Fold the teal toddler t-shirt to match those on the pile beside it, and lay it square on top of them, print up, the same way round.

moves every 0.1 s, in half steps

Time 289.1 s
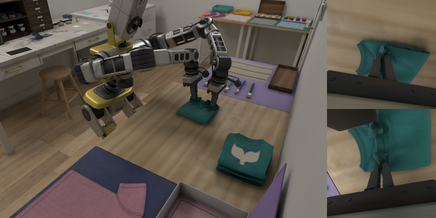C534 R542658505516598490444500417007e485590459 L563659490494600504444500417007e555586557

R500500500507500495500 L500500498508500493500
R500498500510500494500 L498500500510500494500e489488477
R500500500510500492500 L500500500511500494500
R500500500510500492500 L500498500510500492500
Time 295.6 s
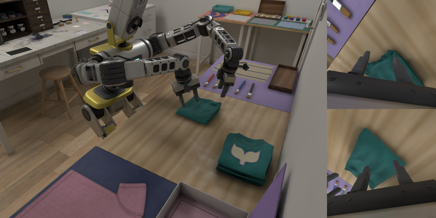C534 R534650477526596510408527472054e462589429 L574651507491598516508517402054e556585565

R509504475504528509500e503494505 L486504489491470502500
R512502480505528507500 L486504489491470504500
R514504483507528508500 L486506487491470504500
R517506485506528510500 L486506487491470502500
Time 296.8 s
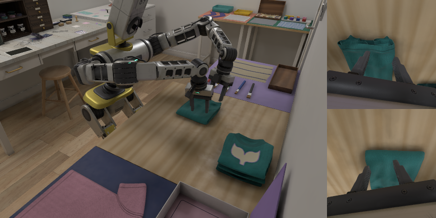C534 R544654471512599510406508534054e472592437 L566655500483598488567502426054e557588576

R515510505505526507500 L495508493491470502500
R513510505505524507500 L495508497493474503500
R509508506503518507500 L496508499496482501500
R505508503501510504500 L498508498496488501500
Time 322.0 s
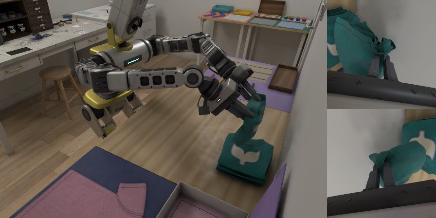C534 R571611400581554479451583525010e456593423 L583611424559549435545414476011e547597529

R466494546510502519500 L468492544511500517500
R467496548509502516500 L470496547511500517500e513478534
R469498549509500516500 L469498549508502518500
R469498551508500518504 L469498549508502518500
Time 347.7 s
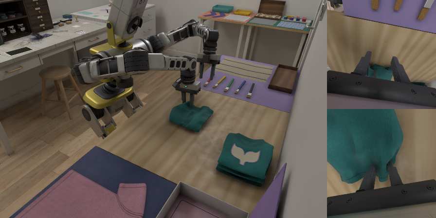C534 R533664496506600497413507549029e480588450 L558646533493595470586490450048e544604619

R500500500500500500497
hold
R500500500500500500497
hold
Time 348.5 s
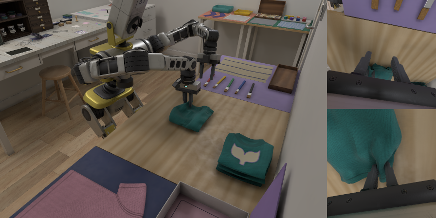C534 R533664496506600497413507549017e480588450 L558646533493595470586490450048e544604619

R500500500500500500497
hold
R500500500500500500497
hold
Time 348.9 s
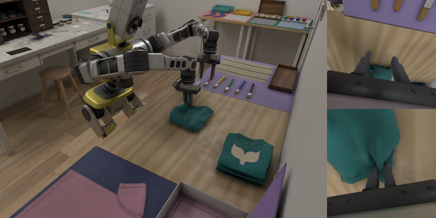C534 R533664496506600497413507549012e480588450 L558646533493595470586490450048e544604619

R500500500500500500497
hold
R500500500500500500497
hold
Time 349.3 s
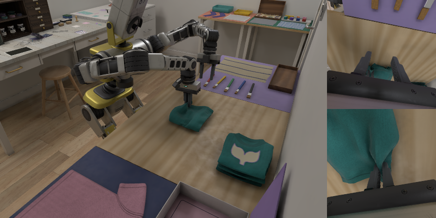C534 R533664496506600497413507549007e480588450 L558646533493595470586490450048e544604619

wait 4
R500498500
R502494500498500498500
R502488498
R502482498
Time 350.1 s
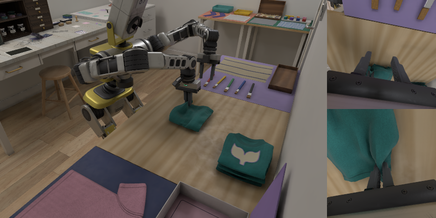C534 R533662495507600496413508549007e480587450 L558646533493595470586490450048e544604619

R505476497498500498500
R505472495
R508472493498500498500
R510472494499500496500
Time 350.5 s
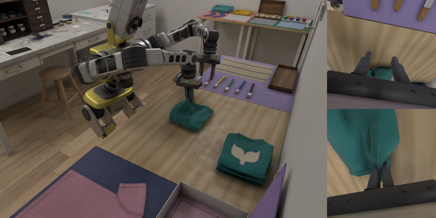C534 R535656494509599495413510549007e478585450 L558646533493595470586490450048e544604619

R512472492497500495500
R512474492
R514478491498500498500
R516482491499498496500
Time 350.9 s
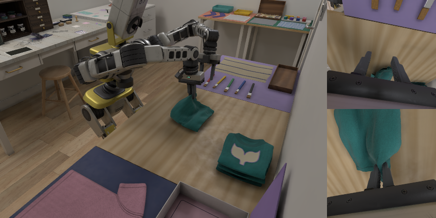C534 R537651493511599494413513548007e477583450 L558646533493595470586490450048e544604619

R519484490497500495500
R519488488497500497500
R517492487498500498500
R517494489499500496500
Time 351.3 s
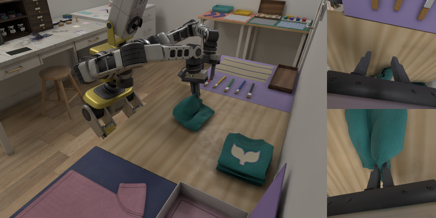C534 R541648490514599492414516548007e478582451 L558646533493595470586490450048e544604619

R516496491
R512498492498500498500
R507500495
R505500497
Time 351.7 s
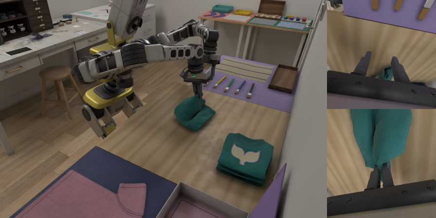C534 R544648489516598491414518548007e478583451 L558646533493595470586490450048e544604619

R502500498
hold
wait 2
R498500502
R495502503
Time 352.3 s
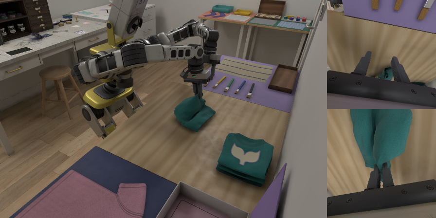C534 R544648489515598491414518548007e478583451 L558646533493595470586490450048e544604619

R493504505502500502500
R488506508501500504500
R483510511501500504500
R479514514503500505500
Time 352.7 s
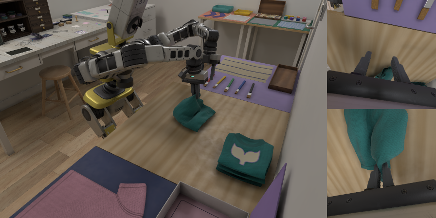C534 R541649490513599492414515548007e478583451 L558646533493595470586490450048e544604619

R479516512503500505500
R479518512503500505500e498498500
R481522512503500505500
R483522513503500505500
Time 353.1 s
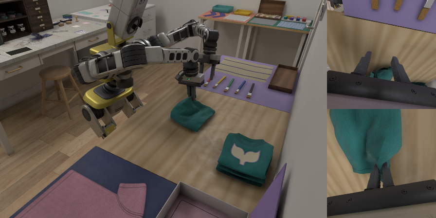C534 R536654493509599495413510548007e478583450 L558646533493595470586490450048e544604619

R483524511503500505500
R486526509503500505500
R488526508503500505500
R492526507501500504500
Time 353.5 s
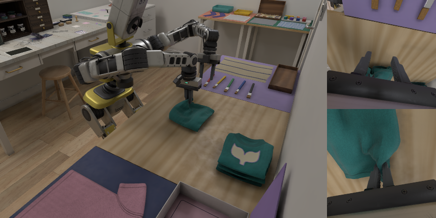C534 R534659495506600497413507549007e479586450 L558646533493595470586490450048e544604619

R495522503501500504500
R498516502
R500512502502500502500
R500508502
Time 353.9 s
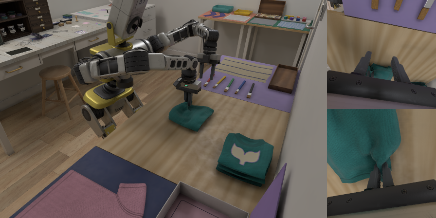C534 R533663496503600498413504549007e480588450 L558646533493595470586490450048e544604619

hold
hold
hold
R500500500500500500515
hold
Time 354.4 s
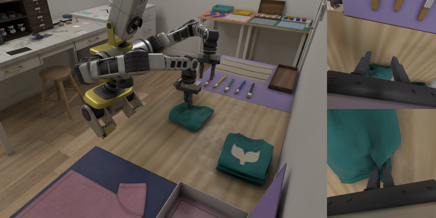C534 R533663496503600498413504549020e480589450 L558646533493595470586490450048e544604619

hold
hold
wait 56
R500498502500500502505
R501498504
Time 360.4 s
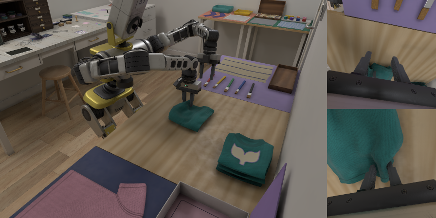C534 R533663496502600498413503549027e480589450 L558646533493595470586490450048e544604619

R504496509495500503500
R508494512491500504500
R509494514491500504500
R509498516491500504500
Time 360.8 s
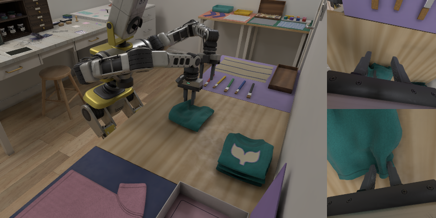C534 R535662499499600492413503549027e483589455 L558646533493595470586490450048e544604619

R510498519491500504500
R510500519493500505500
R509500516495500503500
R506502511496500501500
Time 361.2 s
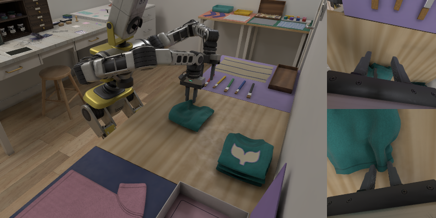C534 R537662503496599487413503548027e486590463 L558646533493595470586490450048e544604619

hold
R500500500
hold
hold
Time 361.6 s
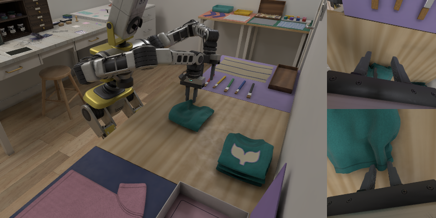C534 R537662503497599486413504548027e486590464 L558646533493595470586490450048e544604619

R500500500500500500497
hold
R500500500500500500497
hold
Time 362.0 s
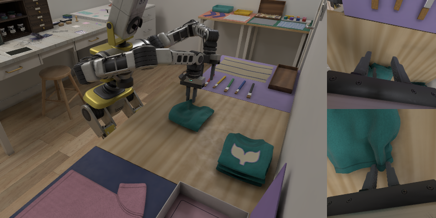C534 R537662503497599486413504548021e486590464 L558646533493595470586490450048e544604619

R500500500500500500497
hold
R500500500500500500497
hold
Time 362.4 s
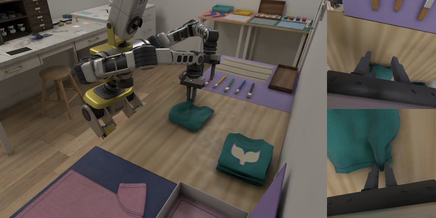C534 R537662503497599486413504548015e486590464 L558646533493595470586490450048e544604619

R500500500500500500497
hold
R500500500500500500497
hold
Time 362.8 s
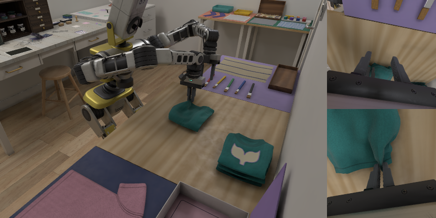C534 R537662503497599486413504548008e486590464 L558646533493595470586490450048e544604619

R500500500500500500497
hold
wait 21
R500498500
R500494500
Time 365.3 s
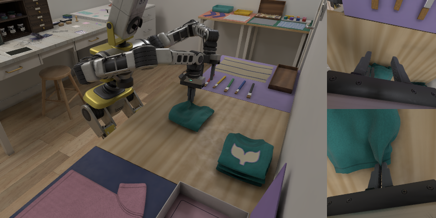C534 R537662503497599486413504548004e486590464 L558646533493595470586490450048e544604619

R500490498
R502486498
R502480498502498498500
R503476497503498497500
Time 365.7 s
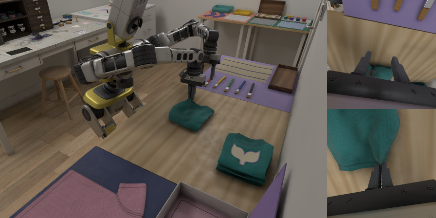C534 R537658502498599487412504548004e486588463 L558646533493595470586490450048e544604619

R503474495
R506472493501500496500
R508470491
R508472490503500497500
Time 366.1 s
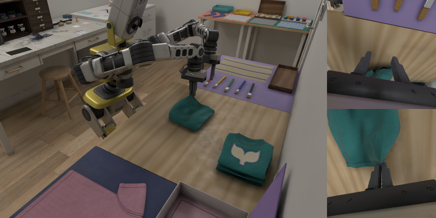C534 R538652501500599488412506548004e484585462 L558646533493595470586490450048e544604619

R511476488503500497500
R513478488503500497500
R513480486501500496500
R516482485501500496500
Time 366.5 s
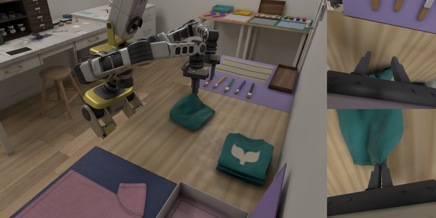C534 R541647498503599490412508548004e483584460 L558646533493595470586490450048e544604619

R517484485503500497500
R517488485503500497500
R517492485501500496500
R517496487501500496500
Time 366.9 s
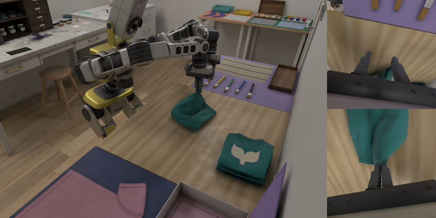C534 R545645495505599491413509548004e482584459 L558646533493595470586490450048e544604619

R515498489
R512500490500500498500
R507500495
R505500497
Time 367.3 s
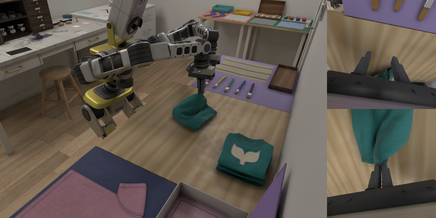C534 R547644493507599492413510548004e483585459 L558646533493595470586490450048e544604619

hold
hold
hold
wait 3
R498498502500500498500
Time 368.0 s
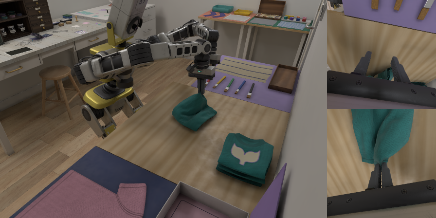C534 R548644493507599492413510548004e483585459 L558646533493595470586490450048e544604619

R496498501
R493496503500500498500
R489494504
R482492506498500498500
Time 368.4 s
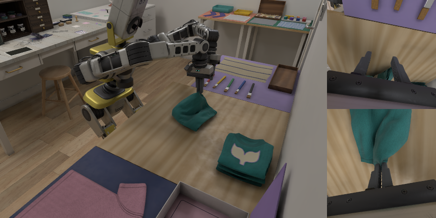C534 R545643494509599492413511548004e482584458 L558646533493595470586490450048e544604619

R480490508
R478490508498500498500
R476492509499500496500
R474492509e483476494
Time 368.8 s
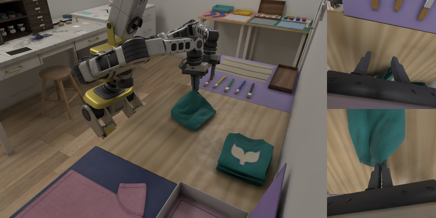C534 R540641496512599491413515548004e479580456 L558646533493595470586490450048e544604619

R474494509498500498500e484478497
R476494509497500497500
R478496509498500498500
R478496508498500498500
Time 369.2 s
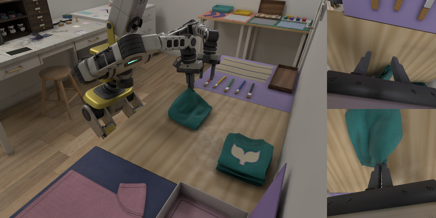C534 R535640497513599489414517547004e476576455 L558646533493595470586490450048e544604619

R478498506498500498500
R483498504499500496500
R487498505
R491500504498500498500
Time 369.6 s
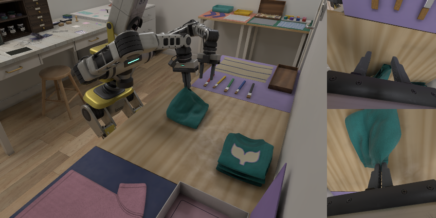C534 R531640499516598488414520547004e474574454 L558646533493595470586490450048e544604619

R493502503
hold
R498500500
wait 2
R498502502
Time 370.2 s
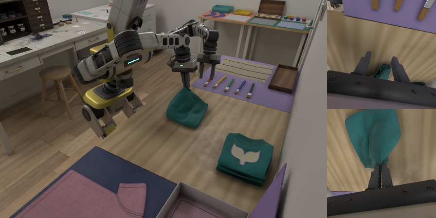C534 R531640499516598488414520547004e473573454 L558646533493595470586490450048e544604619

R495506505
R492510509
R492516510500500498500
R489522514
